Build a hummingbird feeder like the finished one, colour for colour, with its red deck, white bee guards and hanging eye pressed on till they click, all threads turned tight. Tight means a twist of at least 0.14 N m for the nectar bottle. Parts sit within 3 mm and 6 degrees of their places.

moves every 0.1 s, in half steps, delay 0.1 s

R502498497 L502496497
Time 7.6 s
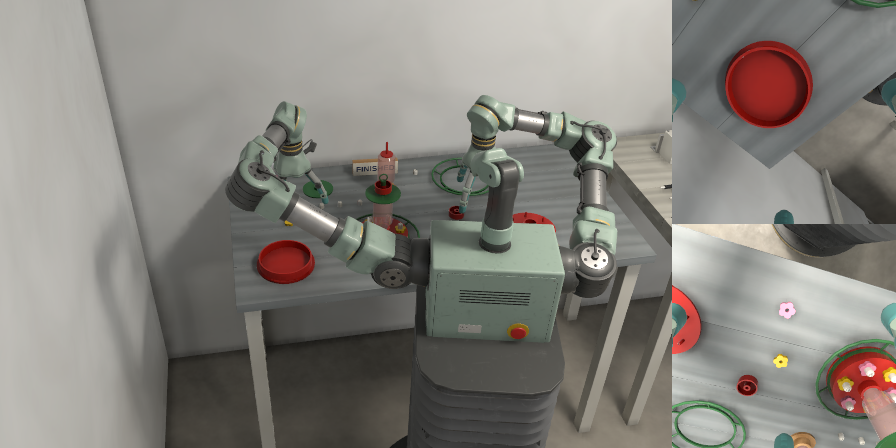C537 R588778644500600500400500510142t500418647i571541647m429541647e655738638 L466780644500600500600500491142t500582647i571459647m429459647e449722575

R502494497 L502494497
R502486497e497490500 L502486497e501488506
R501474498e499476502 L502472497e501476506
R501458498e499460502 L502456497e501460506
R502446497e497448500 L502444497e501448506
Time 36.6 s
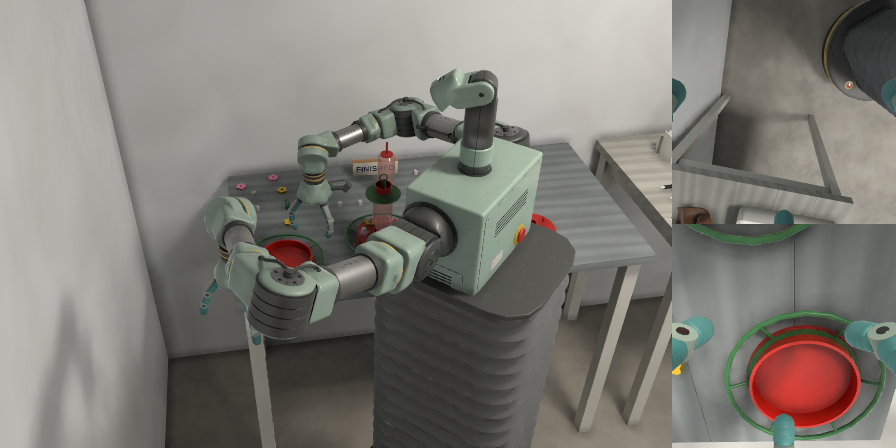C537 R482807654500600501461501408097t500439647i547527647m453527647e545739679 L447758515500600500559500581142t500582647i571459647m429459647e476691451

R612420549498502499500t500508500i490494500m510494500
R614422548t500508500i490494500m510494500
R616426550t500509500i496498500m504498500
R618430551t500509500i496498500m504498500
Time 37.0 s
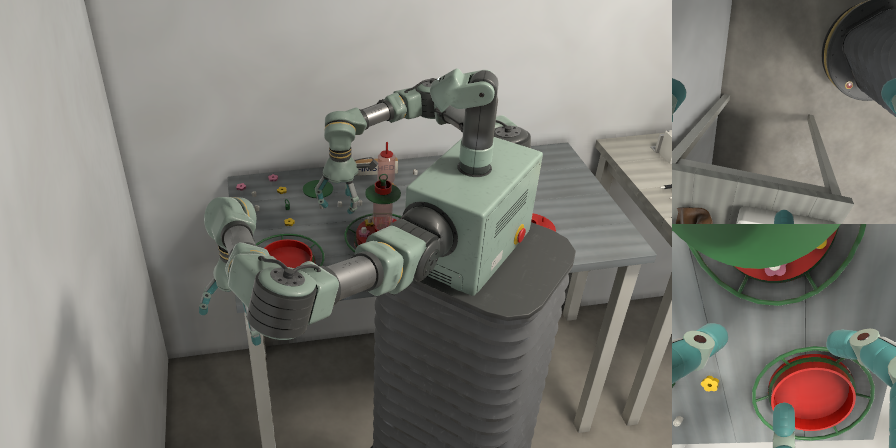C537 R499794662500600500460500408073t500448647i536521647m464521647e562732690 L447758515500600500559500581142t500582647i571459647m429459647e476691451

R620440550500502500500t500512500i497498500m503498500
R623448550t500503499i495497499m505497499
R628458551t500516496i477487492m523487492
R630466551500502497500t500502500i498499500m502499500
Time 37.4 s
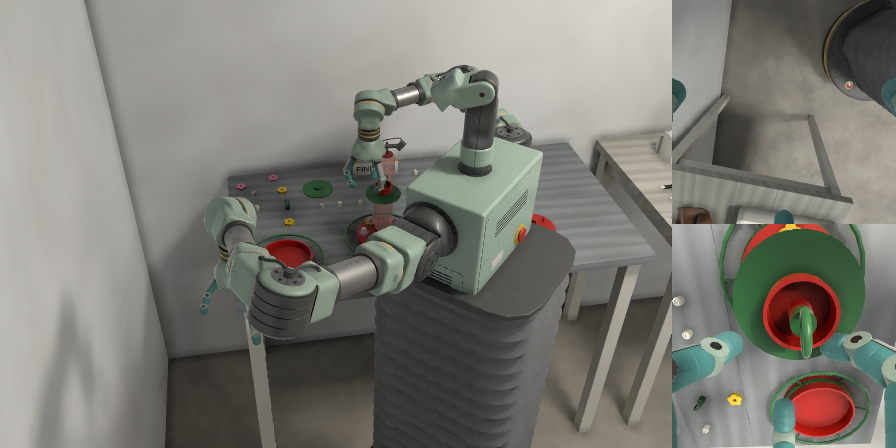C537 R519785671499600500459500409060t500458646i531519646m468518646e582725696 L447758515500600500559500581142t500582647i571459647m429459647e476691451

R633474550t500515497i486490495m515492495
R636482547500502497500t500497502i513505504m489506504
R635496541i509505502m491505502
R633512537500502500500t500494502
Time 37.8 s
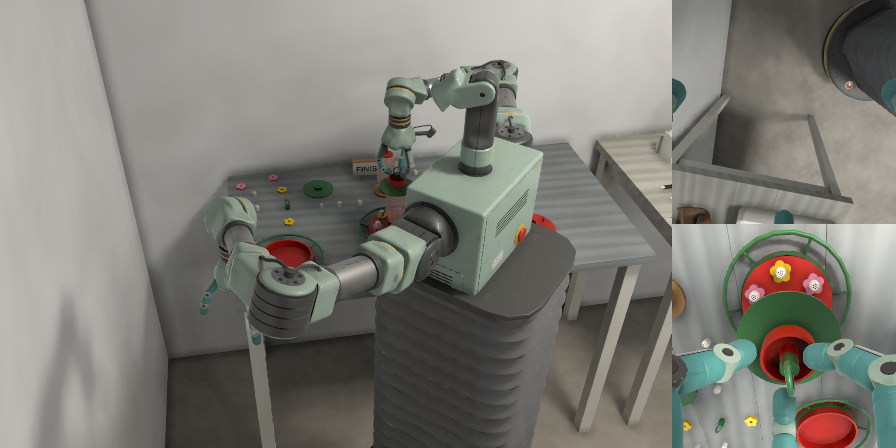C537 R540781679500600500458500409042t500467645i525514645m477514645e605722696 L447758515500600500559500581142t500582647i571459647m429459647e476691451

R633528535
R632542532500502500500i501501500
R632548526
R631552521500502500500
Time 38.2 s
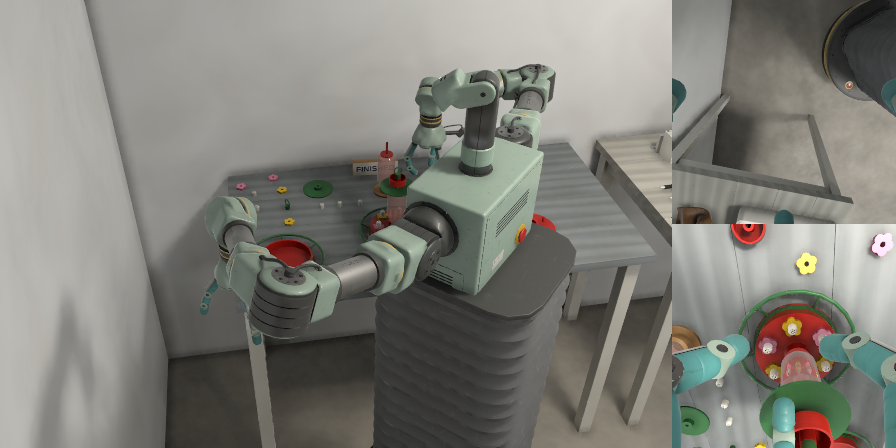C537 R561785685500600500457500410058t500463647i532519646m468518646e629723690 L448758515500600500559500581142t500582647i571459647m429459647e476691451

R632552516
R633552512501502498500
R632552506501502498500e600490426
R631552501e595490420
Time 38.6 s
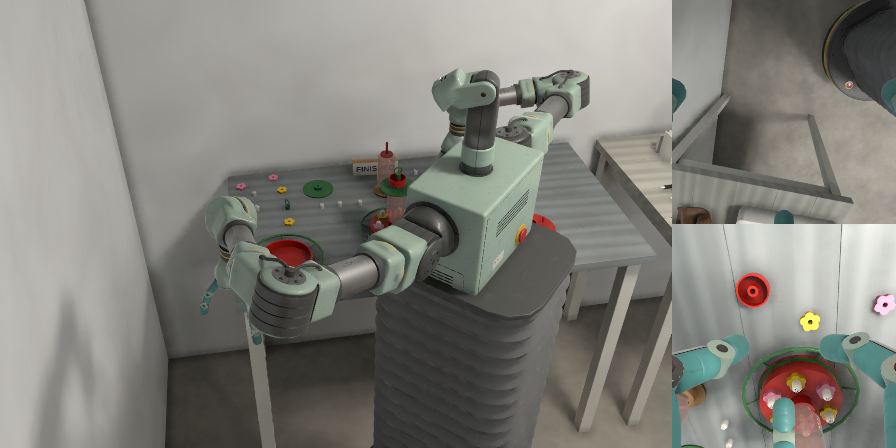C537 R583794688500600500457500410058t500463647i532519646m468518646e649722679 L448758515500600500559500581142t500582647i571459647m429459647e476691451

R631554495500502500500
R631554491500502500500
R632554483
R633552479500502500500
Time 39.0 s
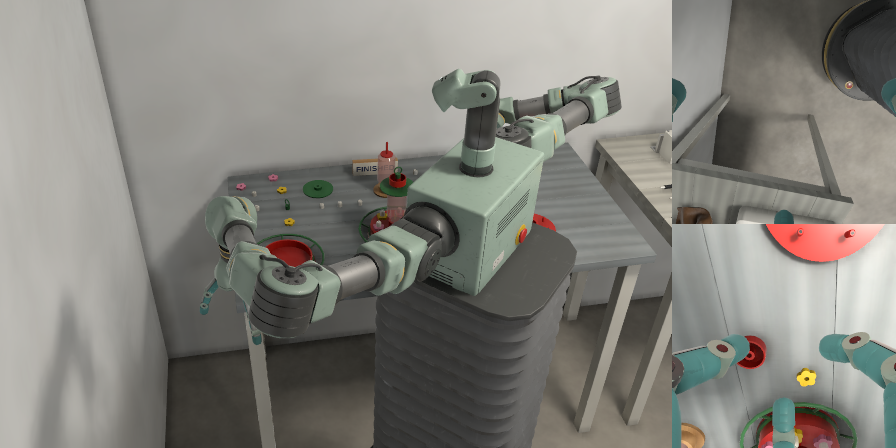C537 R604804687500600500456500410058t500463647i532519646m468518646e664720665 L448758515500600500559500581142t500582647i571459647m429459647e476691451

R630552472e556488415
R627552467500502500500
R617548467501502498500
R604542467
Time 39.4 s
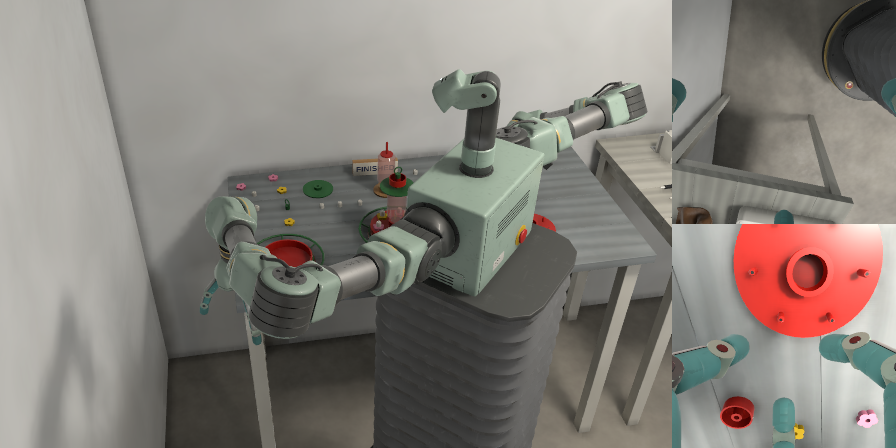C537 R625813683500600500455500411058t500463647i532519646m468518646e674717651 L448758515500600500559500581142t500582647i571459647m429459647e476691451

R579530473501502498500
R554522479
R530510488
hold
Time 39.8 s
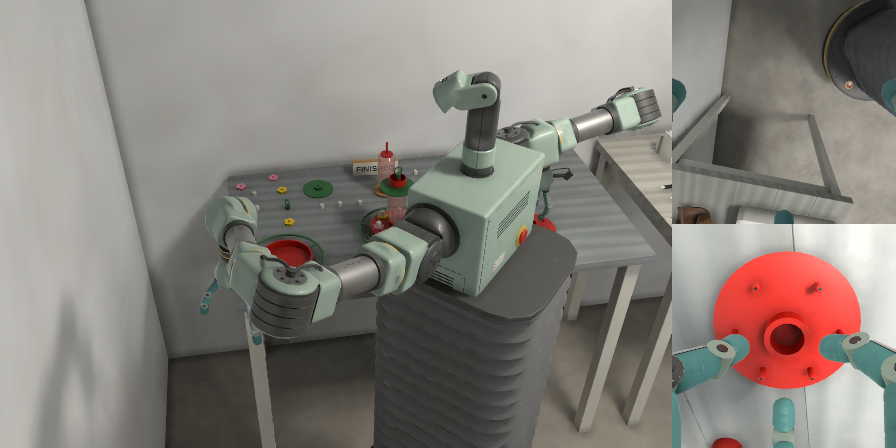C537 R637818679500600500454500411058t500463647i532519646m468518646e678716642 L448758515500600500559500581142t500582647i571459647m429459647e476691451

hold
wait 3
R498500499
hold
hold
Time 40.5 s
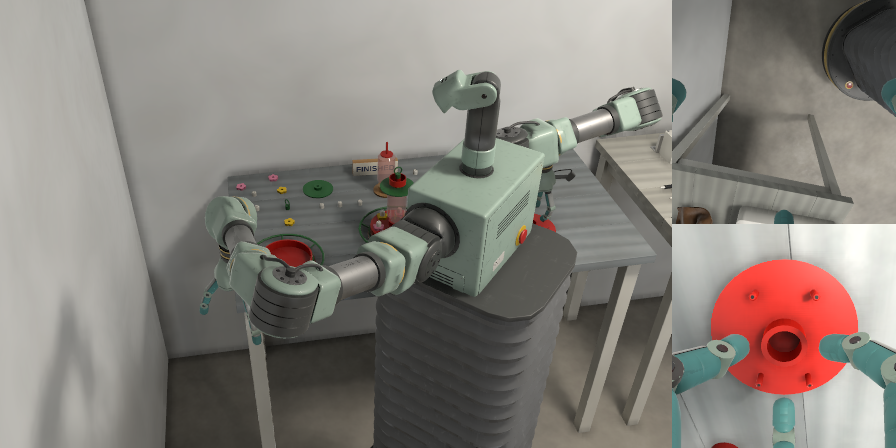C537 R638818678501600500454501411058t500463647i532519646m468518646e679716641 L448758515500600500559500581142t500582647i571459647m429459647e476691451

R500498497
hold
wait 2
R501522498
R503546500e496530515
